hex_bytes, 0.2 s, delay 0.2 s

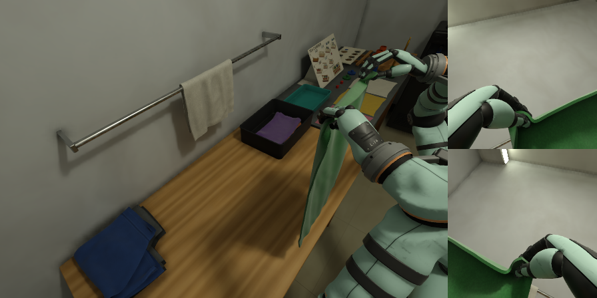R 324 271 511, -84 55 3, -48 -77 42, 0, tips 10 40 104, 17 49 106, 4 50 106. L 180 271 346, -14 54 83, 48 77 -42, 0, tips 11 -40 104, 18 -48 106, 4 -50 107. Base. Camera 1644, -6 68 73, 100 9 0

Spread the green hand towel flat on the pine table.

7DB8047FE800800800FFF8008008008008008008008008008147F881D800800800FFF8008008008008008008008008008027FA800
